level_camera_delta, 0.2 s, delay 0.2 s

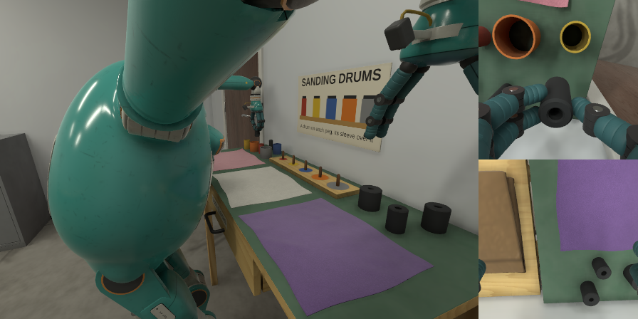R 240 63 285, 0 100 0, -33 0 94, 126, tips 0 -75 146, 12 74 147, -12 74 147. L 89 185 1246, 1 100 0, -46 1 89, 21, tips 0 19 145, 12 -18 146, -12 -20 147. Base. Camera 1160, -1 28 96, 100 5 0

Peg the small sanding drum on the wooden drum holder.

R500500500 L522477428499503500485t500491496i500506498m500509498
